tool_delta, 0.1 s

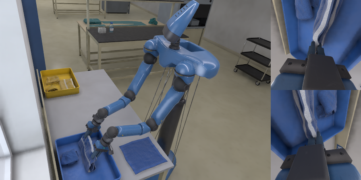R -242 1119 1055, -48 85 -23, -76 -53 -37, 8. L -155 1118 876, -48 85 -23, 76 53 37, 11. Base. Camera 2045, 6 54 84, 99 -11 0

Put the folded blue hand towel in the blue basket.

R500482507508500500498 L500518508492500500495
